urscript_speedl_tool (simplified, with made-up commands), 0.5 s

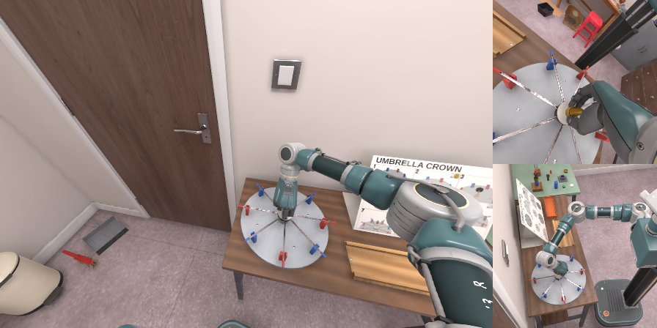R 151 543 347, 4 99 16, -20 16 -97, 16, tips 15 31 124, 24 61 124, 6 64 124, -10 40 59, -21 39 54. Base. Camera 636, 0 67 74, 100 0 0

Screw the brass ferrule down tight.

speedl(in_tool([-0.002, -0.003, 0.002, 0.01, 0.33, 2.10]), a=5)
rq_move(250)
set_thumb([0.000, -0.003, 0.002])
set_index([0.000, 0.000, 0.000])
set_middle([0.000, 0.000, 0.000])
set_ring([-0.001, 0.002, -0.002])
set_little([-0.001, 0.002, -0.002])
set_base([0.000, 0.000, 0.000])
